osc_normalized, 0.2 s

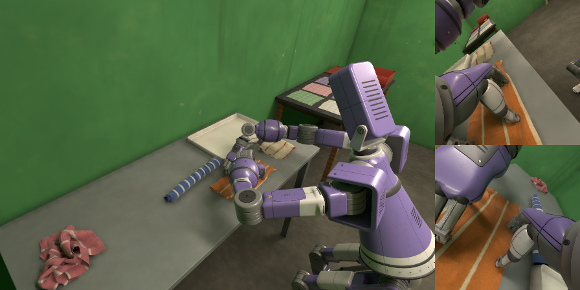R 603 63 855, -1 1 -100, -1 100 1, 79, tips 15 -1 125, 21 94 126, 4 94 125, -13 94 122. L 473 56 855, 0 -1 -100, -1 100 -1, 79, tips 15 0 124, 21 -94 125, 4 -94 125, -13 -95 122. Base. Camera 18 922 1702, 53 -64 -56, -75 -66 5

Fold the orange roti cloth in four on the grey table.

[-0.002, -0.001, -0.004, 0.000, 0.000, 0.000, -0.66, 0.000, 0.000, 0.000, 0.000, 0.000, 0.000, 0.000, 0.000, 0.000, 0.000, 0.000, 0.000, -0.001, -0.002, -0.019, 0.000, 0.000, 0.000, -0.65, 0.000, 0.000, 0.000, 0.000, 0.000, 0.000, 0.000, 0.000, 0.000, 0.000, 0.000, 0.000, 0.000, 0.000, 0.000]
